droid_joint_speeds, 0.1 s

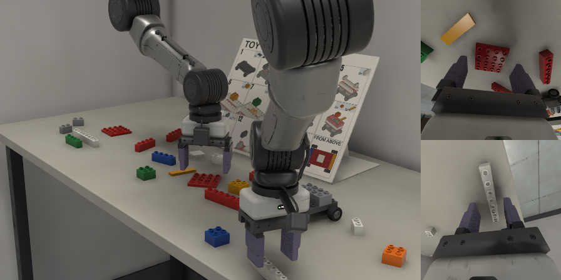R joints 15 54 -94 108 14 -54 -21, 135 -275 45, 0 0 -100, -97 -26 0, 48. L joints -20 32 -56 108 0 -71 -48, 84 152 42, 0 0 -100, 94 -34 0, 84. Torso joints 571. Base. Camera -76 -1112 488, 13 95 -29, 99 -13 0

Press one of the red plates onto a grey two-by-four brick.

[0.00, 0.00, 0.00, 0.00, 0.00, 0.00, 0.00, 0.49, 0.00, 0.00, 0.00, 0.00, 0.00, 0.00, 0.00, 0.11, 0.000, 0.000, 0.000, 0.00]
